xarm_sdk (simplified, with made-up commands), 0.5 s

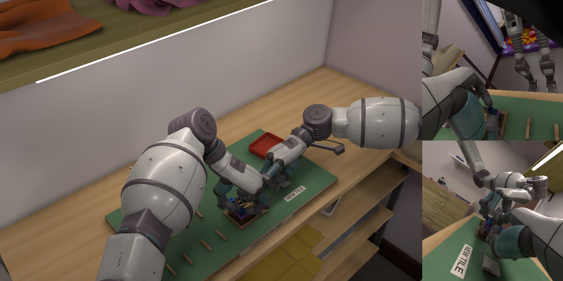R 620 -94 23, -1 60 -80, 1 80 60, 0, tips 44 95 117, 40 138 149, 8 49 80. L 586 30 64, 0 0 -100, 78 63 0, 10, tips 25 -36 133, 26 -80 136, 9 -55 93. Base. Camera 135 471 799, 61 -48 -63, -64 -77 -3
right.set_servo_cartesian([619.7, -93.7, 22.9, 143.0, -0.4, 180.0])
right.set_gripper_position(0)
right.move_thumb(44.2, 95.2, 116.9)
right.move_index(40.4, 137.8, 148.9)
right.move_middle(7.5, 49.5, 80.2)
left.set_servo_cartesian([586.4, 30.1, 63.7, 179.9, 0.0, 129.1])
left.set_gripper_position(74)
left.move_thumb(24.5, -36.4, 133.2)
left.move_index(26.1, -79.6, 135.6)
left.move_middle(8.8, -54.6, 93.1)
base.move(0.0, 0.0, 0.0)

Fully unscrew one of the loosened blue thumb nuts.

right.set_servo_cartesian([619.9, -94.9, 12.7, 145.3, 0.0, 180.0])
right.move_thumb(44.1, 95.4, 116.7)
right.move_index(37.2, 109.4, 155.1)
right.move_middle(7.5, 49.5, 80.1)
left.set_servo_cartesian([587.7, 29.8, 63.1, 179.9, -0.1, 129.1])
left.set_gripper_position(5)
left.move_thumb(24.3, -44.3, 133.3)
left.move_index(27.0, -73.8, 135.8)
left.move_middle(8.8, -54.6, 93.2)
base.move(0.0, 0.1, 0.0)
